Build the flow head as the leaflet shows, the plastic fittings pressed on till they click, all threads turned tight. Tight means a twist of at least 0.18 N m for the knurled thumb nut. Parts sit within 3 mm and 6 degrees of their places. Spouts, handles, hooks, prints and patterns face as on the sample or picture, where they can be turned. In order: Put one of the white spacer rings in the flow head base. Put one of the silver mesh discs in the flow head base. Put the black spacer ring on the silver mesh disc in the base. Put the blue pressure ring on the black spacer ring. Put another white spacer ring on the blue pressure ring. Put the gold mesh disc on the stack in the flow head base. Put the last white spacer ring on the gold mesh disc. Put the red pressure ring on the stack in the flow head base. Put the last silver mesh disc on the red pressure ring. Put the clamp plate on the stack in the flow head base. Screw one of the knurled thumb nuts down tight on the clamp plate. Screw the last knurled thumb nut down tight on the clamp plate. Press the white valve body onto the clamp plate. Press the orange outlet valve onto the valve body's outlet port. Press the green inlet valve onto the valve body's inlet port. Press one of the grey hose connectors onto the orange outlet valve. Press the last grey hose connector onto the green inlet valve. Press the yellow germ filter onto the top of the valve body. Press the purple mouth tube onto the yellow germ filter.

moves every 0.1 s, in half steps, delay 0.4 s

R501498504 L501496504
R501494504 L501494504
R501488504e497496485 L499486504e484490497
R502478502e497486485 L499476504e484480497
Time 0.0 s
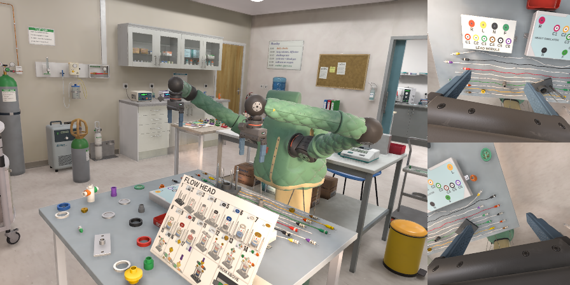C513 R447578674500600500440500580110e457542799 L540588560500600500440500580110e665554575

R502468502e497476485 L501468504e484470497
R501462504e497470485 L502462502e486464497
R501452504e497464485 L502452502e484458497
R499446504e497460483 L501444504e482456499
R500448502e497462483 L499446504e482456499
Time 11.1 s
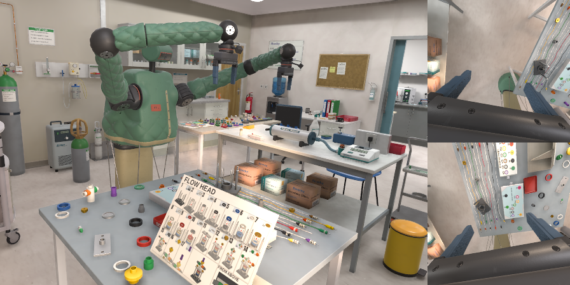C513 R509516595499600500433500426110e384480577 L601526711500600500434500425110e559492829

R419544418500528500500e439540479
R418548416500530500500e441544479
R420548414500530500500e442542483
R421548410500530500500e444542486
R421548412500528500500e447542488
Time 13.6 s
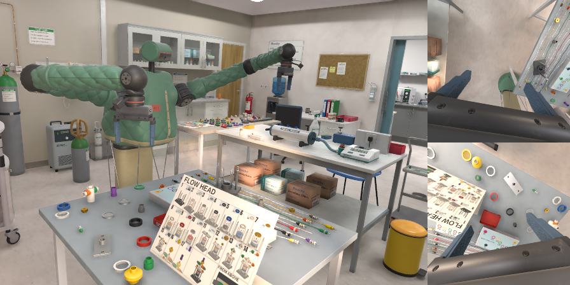C513 R433566509500600500401500514110e319518569 L600525709500600500434500425110e559492828

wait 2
R500510498500498500466
R500526490500494500500
R498550479500488500500
R498568469500482500500e531510487
R499588461500478500500
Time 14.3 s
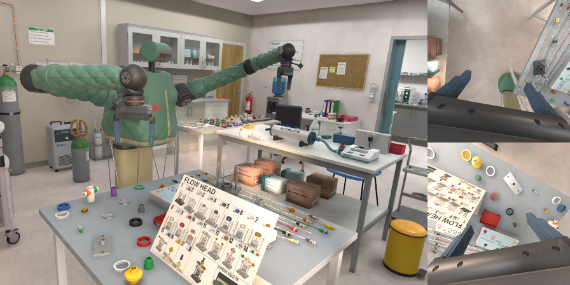C513 R432565510500600500401500514110e319518569 L600525709500600500434500425110e559492828

R500600457500476500500
R497612453500474500500
R497610451498474500500e552526481
R497610453498472500500e556526482
R498608453498472500500e560536481
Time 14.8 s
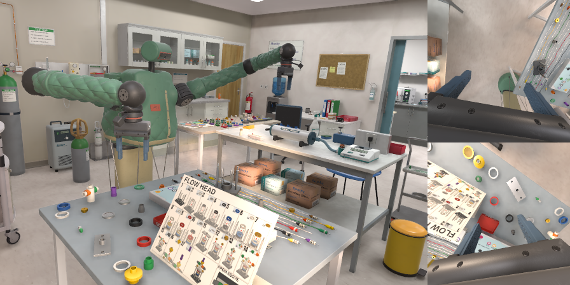C513 R432581502500600500400500502076e322521567 L600525709500600500434500425110e559492828

R498610453498474500500e567542480
R498608453498474500500e570540482
R498608453498474500500
R498602453498474500500
R499592459498478500500
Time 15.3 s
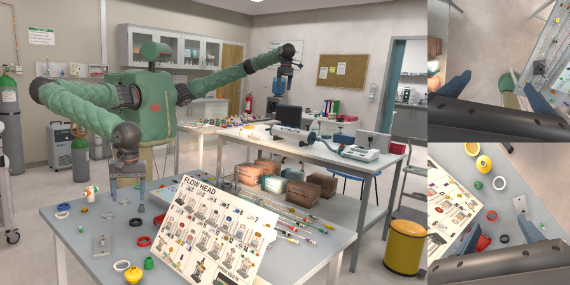C513 R432612489500600501403500476076e331530563 L600525709500600500434500425110e559492829

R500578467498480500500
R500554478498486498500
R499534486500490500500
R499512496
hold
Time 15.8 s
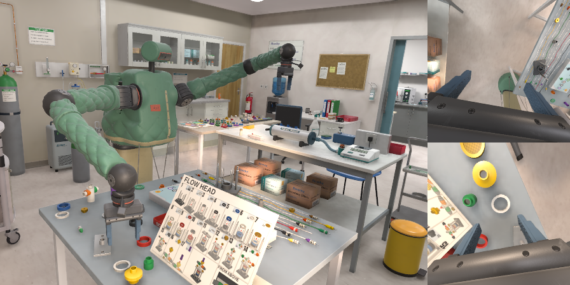C513 R431642475500600500411500454076e345542559 L600525709500600500434500425110e559492829

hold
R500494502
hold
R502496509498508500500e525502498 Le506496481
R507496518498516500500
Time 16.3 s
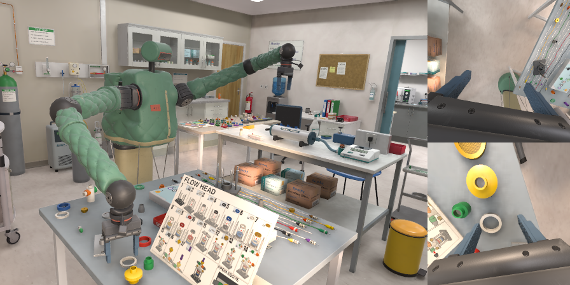C513 R431651471500600501415500447076e351547559 L600525709500600500434500425110e559492829

R513494527500524500500
R518494534500532500500
R520494536500536500500
R520494534500536500500
R515496527500528500500
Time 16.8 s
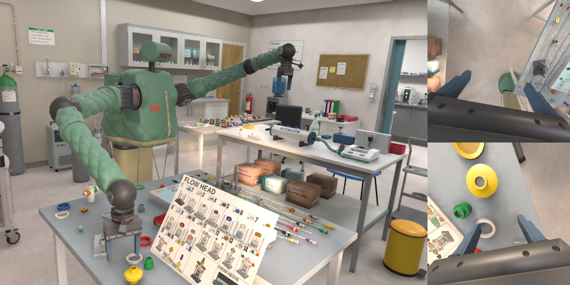C513 R432651473500600500412500452076e351546559 L600525709500600500434500425110e559492829

R511496520500518500500
R504496511500510500500
hold
hold
R499506506500500500493
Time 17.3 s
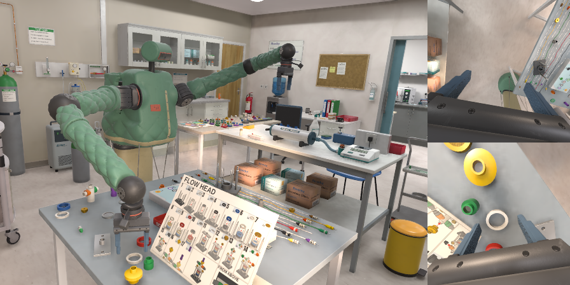C513 R437651481500600500402500481076e350544559 L600525709500600500434500425110e559492829

R501518506
R501526506e533518498
R499526504e533520498
R500522502e531520500
R498512502e527518499
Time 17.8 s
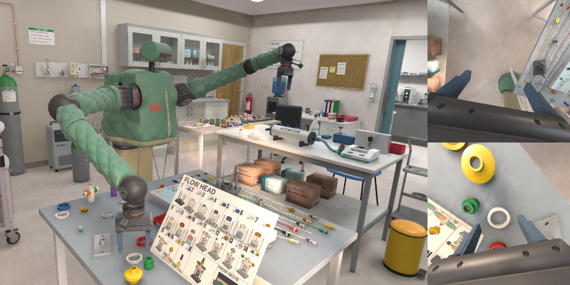C513 R438652482500600500401500485074e350544559 L600525709500600500434500425110e559492829

R497502504e525512498
R497498504e525508498
Re525510498
R500496502500500500478
hold
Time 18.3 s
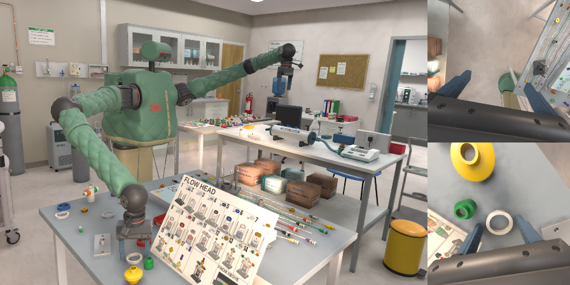C513 R439658482500600500401500485069e352547559 L600525709500600500434500425110e559492829

hold
hold
hold
R500494502500500500493
R500494502500500500504
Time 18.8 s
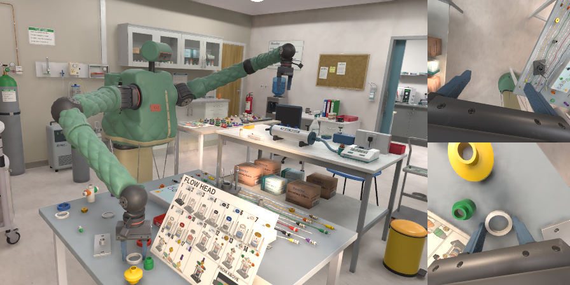C513 R438659482500600500401500485053e352547559 L600525709500600500434500425110e559492829

R499496504
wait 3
R500478502
R499458506500498500500
R491442525500496500500
R484436552500492500500
R476438585500484500500e433480510
R469442612500478500500e416490515
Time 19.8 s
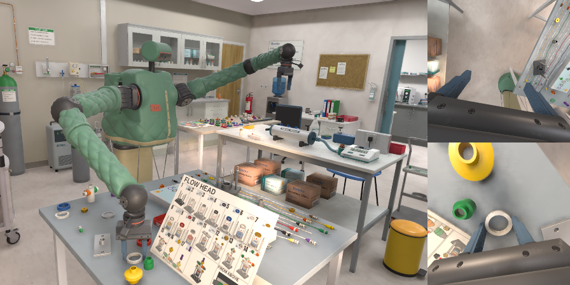C513 R438658482500600500401500485052e352546559 L600526709500600500434500425110e559492829

R467448626500476500500
R475452627502478500500
R492456633502478500500
R508462632502478500500
R527468629502478500500e502488500
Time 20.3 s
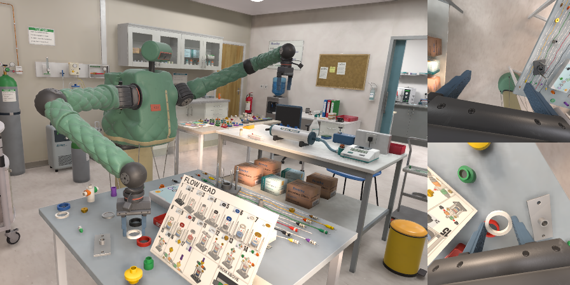C513 R435644496500600499403500476052e332540562 L600525709500600500434500425110e559492829

R545470630502476500500
R559476623502476502500
R570480617502476500500e573486479
R579484612502478500500e586478477
R585486611502478500500e602480476
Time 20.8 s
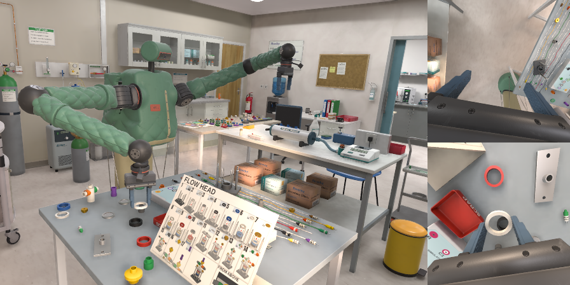C513 R434632533501600499411500455052e317538567 L600525709500600500434500425110e559492828

R586488607500478500500e612486478
R586486605500480498500e615486482
R586488605500480498500e618482487
R584488605502480500500e623484492
R587486603500478500500e631488498
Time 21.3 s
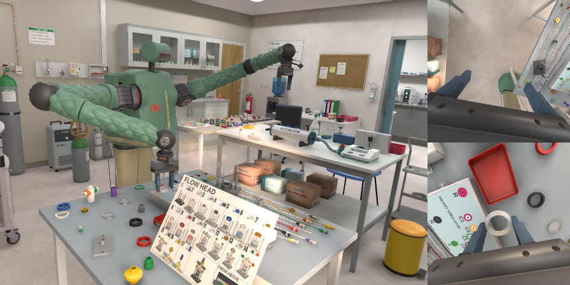C513 R453628564500600500423500437052e332533562 L600526709500600500434500425110e559492828

R586488605500478500500e636492503
R583488603500480498500e627496507
R586486605502480498500e632496514
R585488603502480498500e632498522
R585488603500480500500e637496531
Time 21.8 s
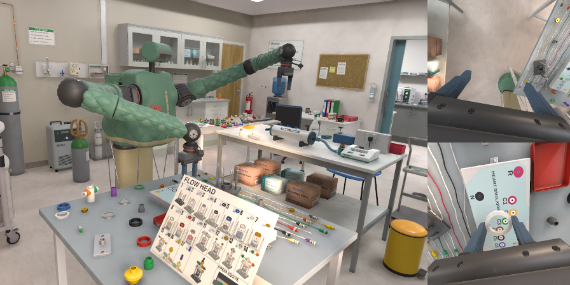C513 R478625592500600499437499423052e362528559 L600526710500600500434500425110e559492828

R583488601500480500500e632498536
R583488601500480498500
R572490586500482498500
R560490574500484498500
R543490555500488498500e570506531
